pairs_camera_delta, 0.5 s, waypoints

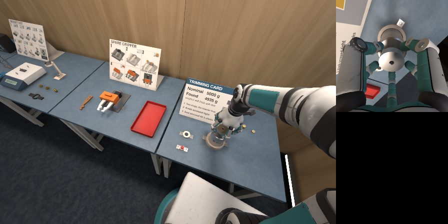R 279 87 683, -1 60 80, -70 57 -44, 63, tips 0 -40 146, 37 -12 146, 23 32 146, -23 32 146, -38 -12 146. Base. Camera 750, 0 -60 -80

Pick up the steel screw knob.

position x=+1 y=+0 z=+0 rotation rx=+0.3 ry=-13.7 rz=-18.6 grip=+1 thumb thumb_x=+0 thumb_y=+0 thumb_z=+0 index index_x=+0 index_y=+0 index_z=+0 middle middle_x=+0 middle_y=+0 middle_z=+0 ring ring_x=+0 ring_y=+0 ring_z=+0 little little_x=-1 little_y=+0 little_z=+0 | base forward=+1 left=+1 turn_left=+0.0
